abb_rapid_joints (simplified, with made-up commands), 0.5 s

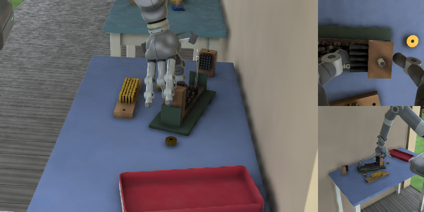R joints -26 43 -25 114 17 14 104, 624 -5 113, 28 -17 -94, -46 -89 2, 76, tips 0 -51 176, 30 124 157, 0 48 178, -30 124 157. Torso joints 850. Camera 414 -1291 729, 11 88 -46, 99 -11 4
MoveAbsJ [-26.1,42.8,-25.0,113.8,17.1,14.0,103.6], v10, fine, tool0;
g_MoveTo 76.0;
Set_thumb [0.0,-50.9,175.7];
Set_index [30.3,124.4,157.1];
Set_middle [0.0,48.4,177.9];
Set_ring [-30.3,124.3,157.3];
Set_torso [849.9];

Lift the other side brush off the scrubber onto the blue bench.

MoveAbsJ [-25.8,43.0,-24.7,113.8,17.3,13.6,103.6], v10, fine, tool0;
g_MoveTo 72.3;
Set_thumb [0.0,-46.6,175.7];
Set_index [30.3,124.3,157.3];
Set_middle [0.0,44.6,177.9];
Set_ring [-30.3,124.5,157.7];
